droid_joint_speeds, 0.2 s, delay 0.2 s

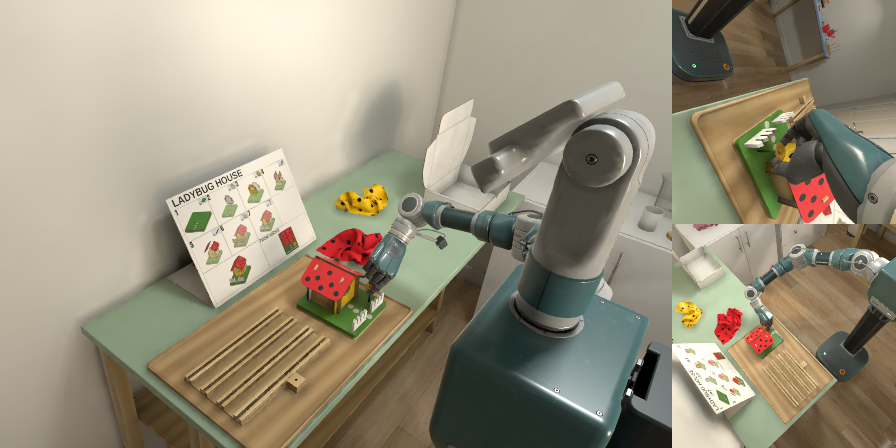R joints 37 65 -46 66 119 -80 -139, 499 -390 78, 41 20 -89, -42 91 0, 12, tips 15 29 124, 15 66 125, 6 45 62, -10 43 56, -22 42 50. Torso joints 790. Base. Camera -3 489 903, 49 -68 -54, -78 -62 7

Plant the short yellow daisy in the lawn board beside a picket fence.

[-0.01, 0.01, 0.00, 0.01, 0.01, 0.00, -0.01, 1.00, -0.006, -0.039, 0.015, -0.007, 0.036, 0.014, 0.000, 0.000, 0.000, 0.000, 0.000, 0.000, 0.000, 0.000, 0.000, 0.000, 0.000, 0.000, 0.00]
